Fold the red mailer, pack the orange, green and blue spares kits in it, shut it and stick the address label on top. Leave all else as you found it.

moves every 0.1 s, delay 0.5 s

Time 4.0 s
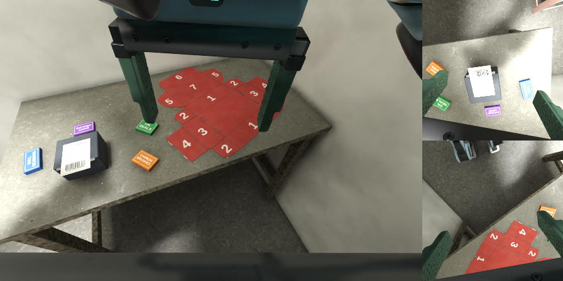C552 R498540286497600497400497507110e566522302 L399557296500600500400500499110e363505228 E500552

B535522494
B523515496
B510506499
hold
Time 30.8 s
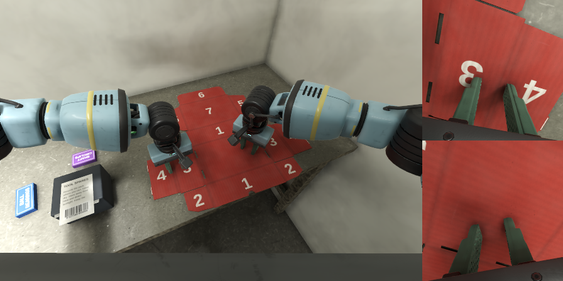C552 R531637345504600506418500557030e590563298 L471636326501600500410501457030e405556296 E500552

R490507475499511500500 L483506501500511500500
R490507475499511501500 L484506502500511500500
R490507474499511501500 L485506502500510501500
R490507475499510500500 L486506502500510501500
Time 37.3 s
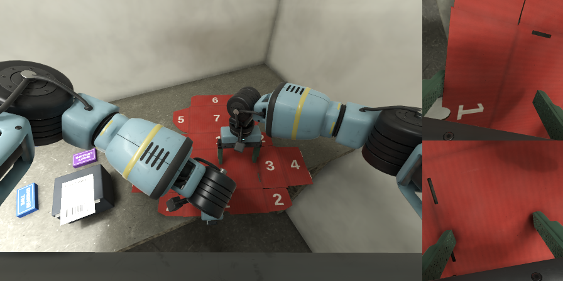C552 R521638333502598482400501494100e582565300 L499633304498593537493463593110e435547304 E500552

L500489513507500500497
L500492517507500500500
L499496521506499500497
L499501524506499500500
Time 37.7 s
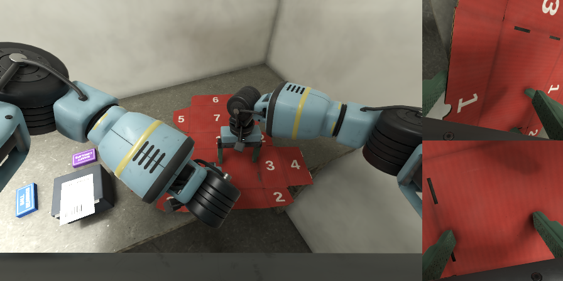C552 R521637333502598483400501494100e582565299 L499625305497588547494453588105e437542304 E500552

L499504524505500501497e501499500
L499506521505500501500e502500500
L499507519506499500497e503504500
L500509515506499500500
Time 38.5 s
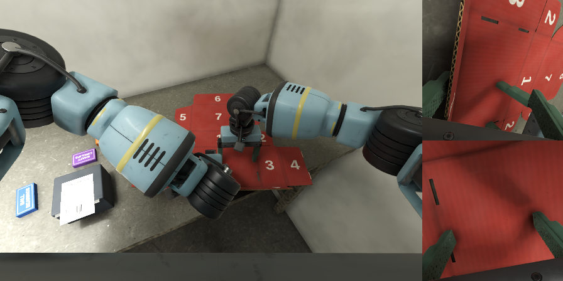C552 R521638334502599483400501494100e582565299 L498622317496580560495440580096e438540304 E500552

L501500506502500500497
hold
L501499505502499499497
hold
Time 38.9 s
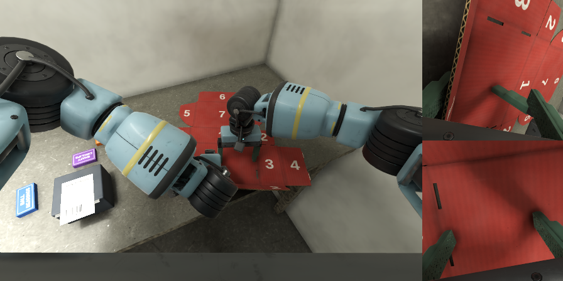C552 R521637334502599484400501494100e582565299 L498626320496577564495436577091e438543304 E500552

L502499505502499499497
hold
L502498505502500499497
hold
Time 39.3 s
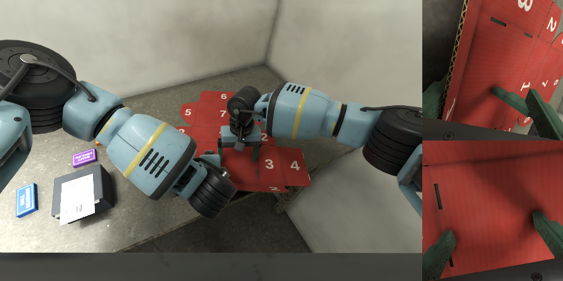C552 R521638334501599484400500494100e582565299 L498626320496577564496436577087e438543304 E500552

L502498505502499499497
hold
L503498505502499499497
hold
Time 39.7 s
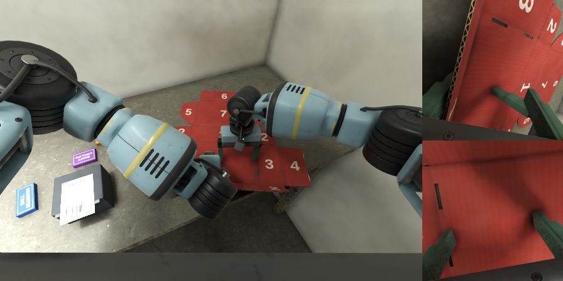C552 R521638334501599484400501494100e582565299 L497626320495577564495436576083e438543304 E500552

L502498505502500499497
hold
L502498505502499498497
hold
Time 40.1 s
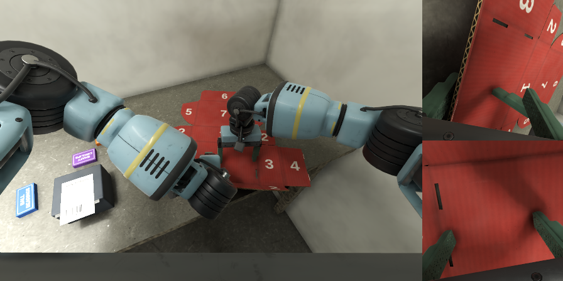C552 R521637334501599484400501494100e582565299 L497626320495577564496436576080e439543304 E500552

L502498506502499499497
hold
L503497506502500499497
hold
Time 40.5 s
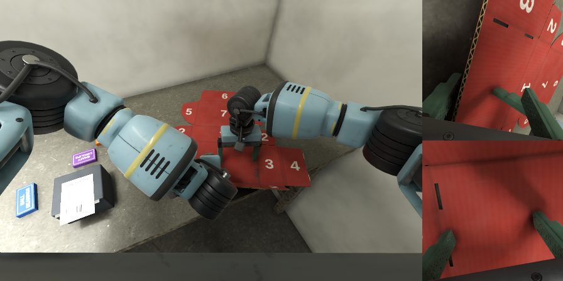C552 R521637334501599484400500494100e582565299 L497626320495576564496436576076e439543304 E500552

L503497505502499498497
hold
L503498506502500499497
hold
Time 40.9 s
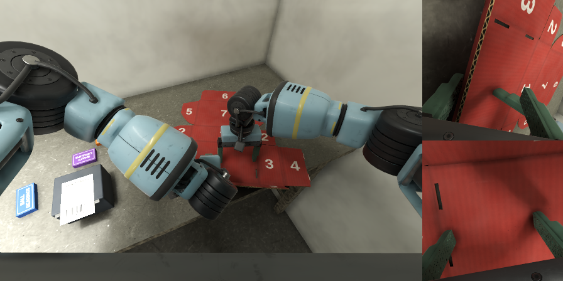C552 R521637334501599484400500494100e582565299 L497626320495577564496436576072e439543304 E500552

L502497506502499498497
hold
L503498506502499499497
hold
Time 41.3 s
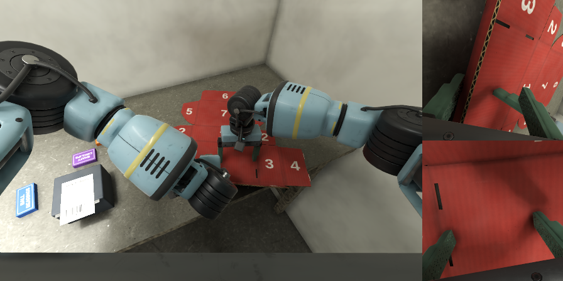C552 R521637334501599484400500494100e582565299 L497626320495577564496436577069e439543304 E500552

L503497506503500498497
hold
L502497506502499499497
L502498506502499499500
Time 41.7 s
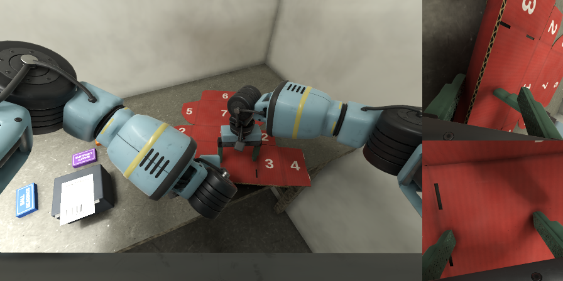C552 R521637335501599484400500494100e582565299 L497626320495577564496436577066e439543304 E500552

L503498506502500499497
hold
L502497506502499498497
hold
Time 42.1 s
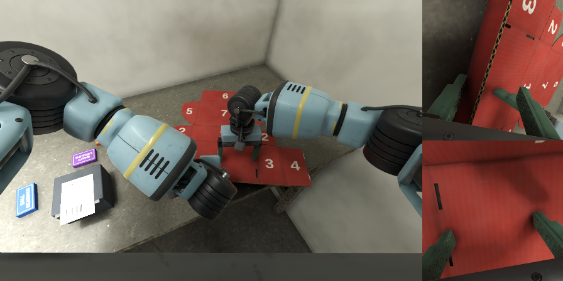C552 R521637335501599484400500494100e582565299 L497626320495577564496436577062e439543304 E500552

L503497506503499499497
hold
L503497506502500499497
L502497506502500498500
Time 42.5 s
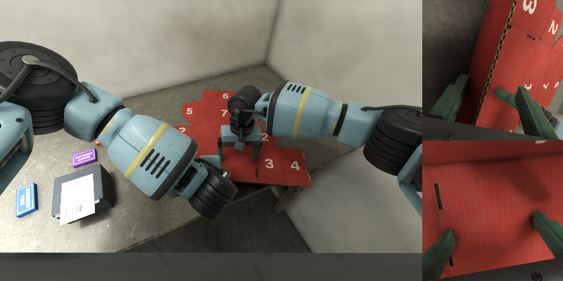C552 R521637335501599484400500495100e582565299 L497627320495577564496436577059e438543304 E500552

L502497506502499498497
hold
L503498506502500499497
hold
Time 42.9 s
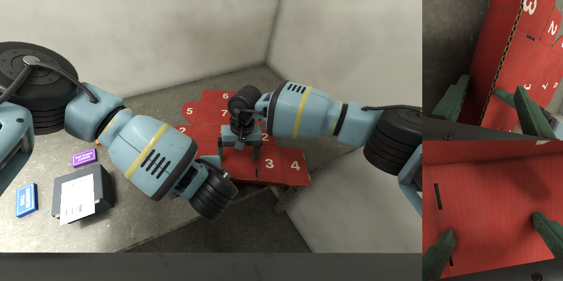C552 R521637335501599484400500495100e582565299 L497626320495577564496436577056e439543304 E500552

L503497506503500499497
hold
L502497506502499498497
hold
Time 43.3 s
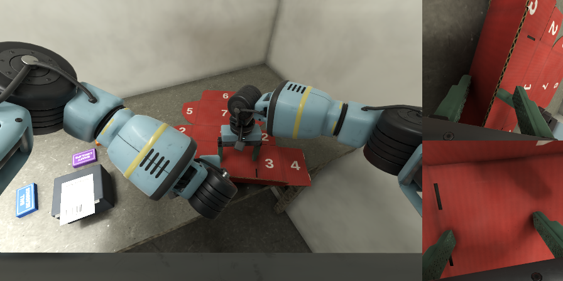C552 R521637335501599484400500495100e582565299 L497626320495577564495436577053e438543304 E500552

L502497506502499499497
hold
L503497506502500499497
hold
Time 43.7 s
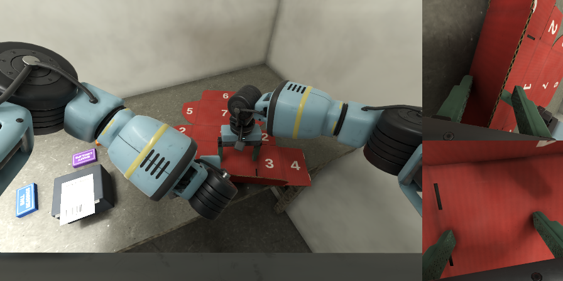C552 R521637335501599484400500495100e582565299 L497626320495577564496436577049e438543304 E500552

L502496507502501499500
R500512494493498500500 L498492510502507499500
R500514494489498501500 L494488513501513499500e477480499
R500515493491498500500 L494489520500510499500
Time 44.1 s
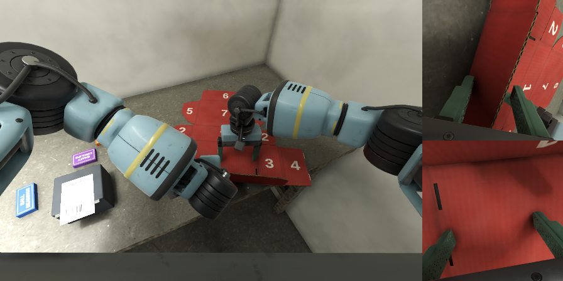C552 R521637335501599484400500495100e582565299 L497626320495577564496436577046e438543304 E500552

L499495522500504499496
L503500520
L502504518502500500500
L501507514503499500500
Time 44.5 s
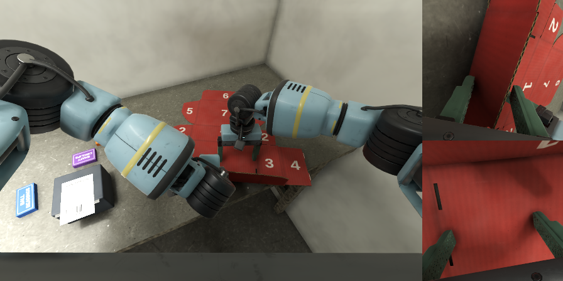C552 R520637335500598480400499495100e579565300 L496625321500577564502436577046e433539304 E500552

L501507510503499500500
L500506506502500500500
hold
L499503502
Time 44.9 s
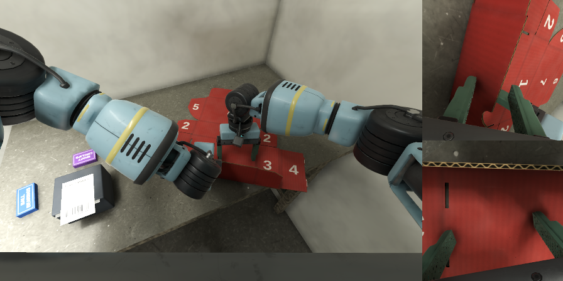C552 R520638335502597477400500493100e578566300 L496624329505578563506437578042e431538303 E500552

hold
R502512494
R501512496497497502500 L498503502500497500500
R500512498497494501500 L498503502500495500500
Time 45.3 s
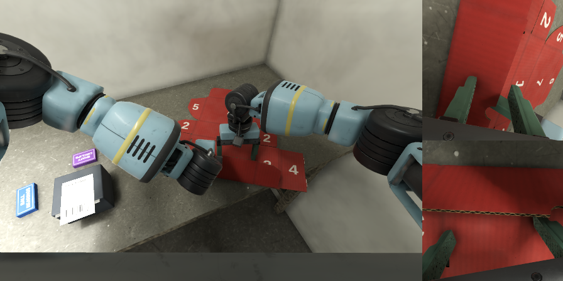C552 R520638335502597477400500493100e578566300 L496625331506576565506435575042e431540303 E500552

R499512501497493501500 L497503502500495501500
R497513503498492502500 L497504503500495501500
R496513505499491502500 L497504504499494500500
R495513506500490502500 L498504503499494500500
R494513506500490502500 L498504503500495500500e506501500
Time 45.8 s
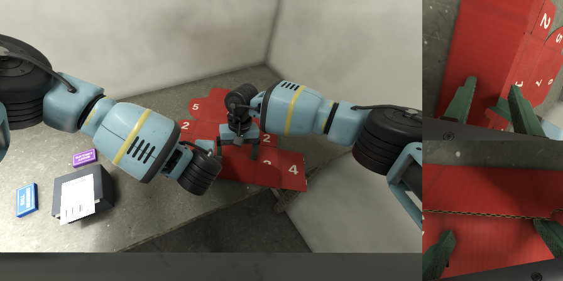C552 R520637335503597476400501490100e577566301 L496625332504575566503434575042e432541304 E500552

R494513506500491502500 L498504503500495500500
R494513506500491502500 L497504503500495500500
R494513506500491502500 L497504503499495500500
R495513505500493502500 L498504503
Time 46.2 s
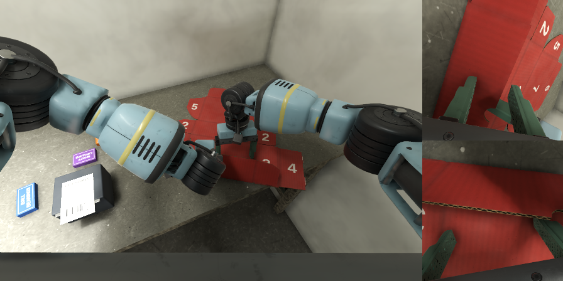C552 R519637337506596474402501482100e573566301 L495625332498575566497434575042e433542304 E500552

hold
R497513501
hold
L499503502499501500500
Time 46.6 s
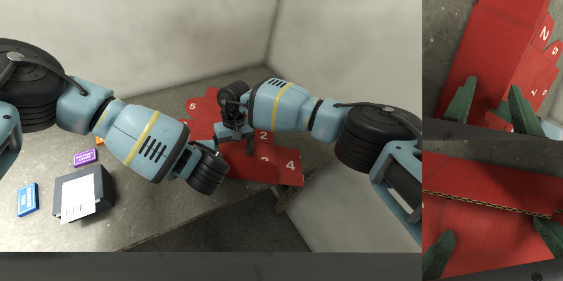C552 R518638339508596475404501472100e568565302 L494626332493575565491434575042e434543304 E500552

L496500503497507501500
L492497503494514501503
L489495502492517501500
L489495496491516501500
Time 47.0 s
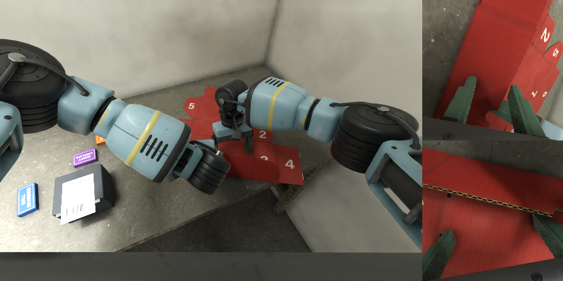C552 R517638339508596475404501471100e567565302 L494626332493576565491434575042e434543304 E500552

L491495487487510501500
R498510499 L492494481483504502500e489481496
R499497499 L494488478483501503500e494478496
R500481497e511488502 L494482477485499502500e493479494
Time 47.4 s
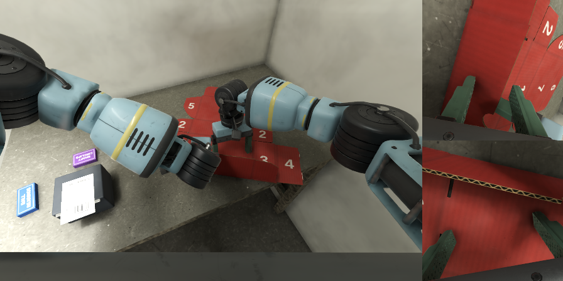C552 R517638339508596475404501471100e567565302 L492624332503580560505440580045e426538303 E500552

R502470495502501502500 L494478482489494499500e489481493
R504472493504506501497 L492481487494487496500
R506480491505510500500 L491490494496479493500
R508484490506512500500 L489496500497473491497
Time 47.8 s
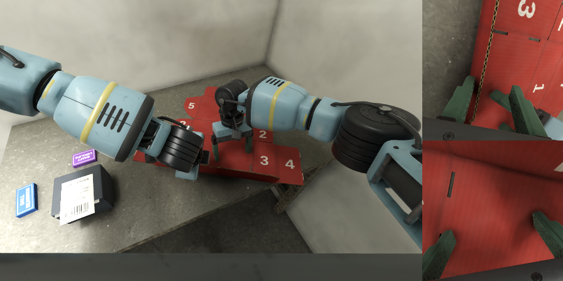C552 R517636338508596475405500470100e569564301 L488619322506591540514460590045e420528300 E500552

R509485489506512501500 L488499502498470490500e484506497
R509487488506512501495 L487500502499470490500e483505496
R509487487506513500500 L487500502499470490500e483509496
R508484489507513500500 L488499503499470489500e485508495
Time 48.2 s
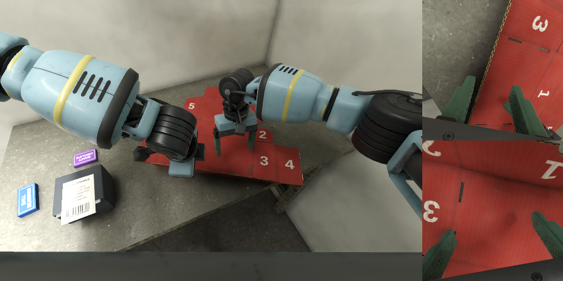C552 R519626336505598480402501478097e578558302 L485612318505595531494470595045e414525298 E500552

R510491487506513500500 L487504501498470489500e484510495
R510489489507513500492 L488499503499470490500e483506494
R510494487507516500500 L487501501498470490500e484508494
R510495488508520500492 L488501502498470489497e485509494
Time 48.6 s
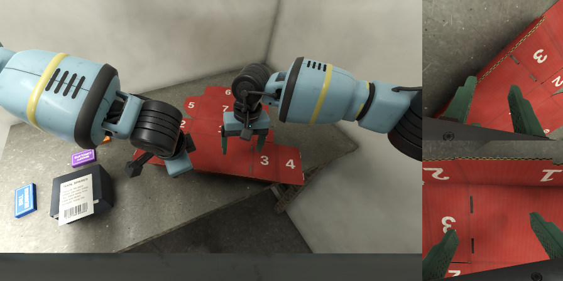C552 R523618331501600490400501497092e590554299 L480610318506595532448476582042e407526296 E500552

R510497488509523500500 L488500502498470489500
R511499488509524500492 L487500502498470490500
R512499488509524500500 L487500502499470490500
R511500487508524500492 L488501502499470490500e487507493
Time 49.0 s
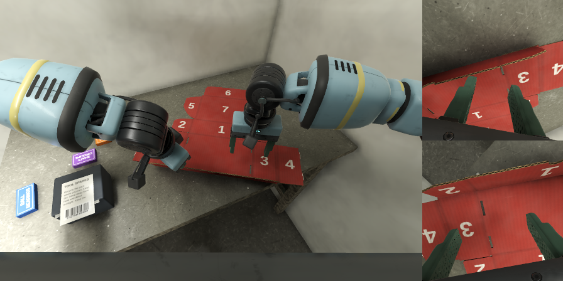C552 R527614326500600501402500519084e599551296 L474611319506595532414489549042e400531293 E500552

R511501487509524500500 L488501502498470490500e488506493
R512501487509525500492 L487500502498470489500e488507492
R512501487509525500500 L487501502498469489500e488508492
R511499488509524500492 L487500502499470490497
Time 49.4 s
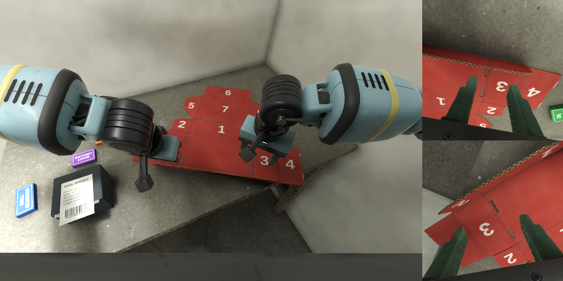C552 R532612320503599515415494552068e606551292 L468611320507594533400505505039e393535290 E500552

R511499488509524500500 L487500503499470490500
R511501487509524500492 L487501502498470490500
R511500488509524500500 L488500502498470489500e491505492
R511500489508523500500e496502502 L489500502499472490500
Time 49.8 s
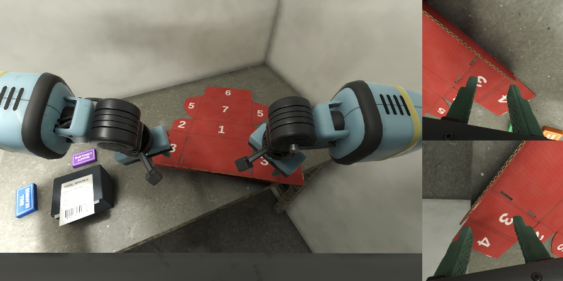C552 R537612314510596527439485578052e609552290 L463611320506594533411520460039e387538287 E500552

R507500493505514500500e497499502 L493500501500483494500
R502500498502505500500e498498502 L497500500500494498500
hold
hold
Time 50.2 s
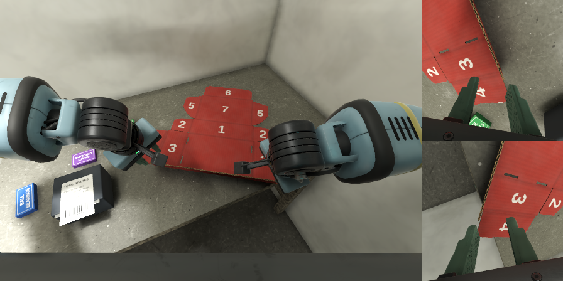C552 R542612309521591535471472592036e608555290 L457611321506594533442530424036e382541283 E500552

hold
hold
L501501499
hold
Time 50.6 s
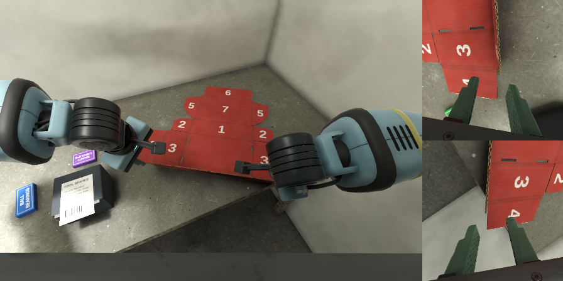C552 R544612307525590536483467593036e607555291 L455611322505594534457533416036e381542281 E500552

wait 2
R501512503499500500497 L501512503499500501497
R502524506498500500496 L503524506498501501496
R502529508 L504529507498501500500
R502526508499500501497 L504525508498500500497
